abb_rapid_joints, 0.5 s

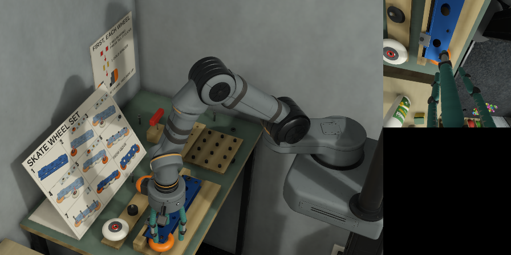R joints -26 -22 42 117 -6 25 69, 427 314 91, 0 0 -100, -47 -88 0, 67. Torso joints 894. Base. Camera -27 1135 1304, 32 -68 -66, -90 -43 1
MoveAbsJ [-25.8,-21.7,42.1,116.7,-6.4,24.7,69.1], vmax, fine, tool0;
g_MoveTo 66.6;
Set_torso [893.7];
Set_base [0.0,0.0,0.0];

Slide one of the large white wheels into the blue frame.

MoveAbsJ [-24.5,-13.8,56.0,83.3,-13.2,48.0,50.3], vmax, fine, tool0;
g_MoveTo 91.0;
